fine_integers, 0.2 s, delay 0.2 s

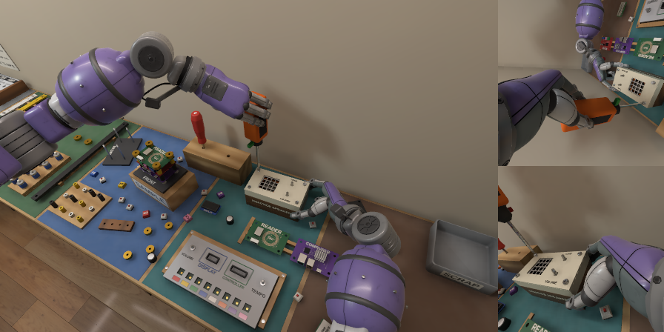R 592 -84 37, -8 80 -59, 100 9 0, 74, tips 15 3 125, 24 92 126, 6 91 125, -10 42 56. L 609 49 261, 67 -16 -72, 27 96 3, 36, tips 18 -25 128, 22 -76 129, 2 -75 131, -16 -74 126. Base. Camera 182 -198 630, 58 36 -74, 45 -89 -7
59169,-8365,3674,-15637,-17203,-7961,7370,1499,283,12454,2354,9180,12564,616,9127,12528,-1000,4235,5628,60926,4866,26098,3417,23557,-897,3581,1795,-2497,12805,2237,-7643,12930,186,-7513,13076,-1620,-7359,12570,0,0,0

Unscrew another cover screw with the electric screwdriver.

59166,-8369,3669,-15612,-17209,-7942,5870,1806,5002,11660,2183,6565,12386,593,6839,12134,-995,4158,5671,60906,3602,27821,3413,23546,-905,2115,1372,-6428,11576,2204,-6377,12863,332,-6123,12750,-1360,-5850,12216,3,6,3
